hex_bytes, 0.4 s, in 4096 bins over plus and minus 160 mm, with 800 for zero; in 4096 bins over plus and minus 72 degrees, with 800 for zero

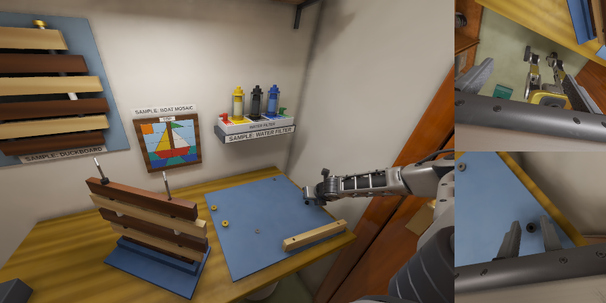R 378 529 530, 8 80 60, 99 0 -13, 31. L -340 134 38, 0 100 0, 85 0 53, 110. Base. Head -32 29. Camera 579, 0 48 88, 100 0 0

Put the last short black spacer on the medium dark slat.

8057F480A800800800B7A800800800800800800000800800800800800
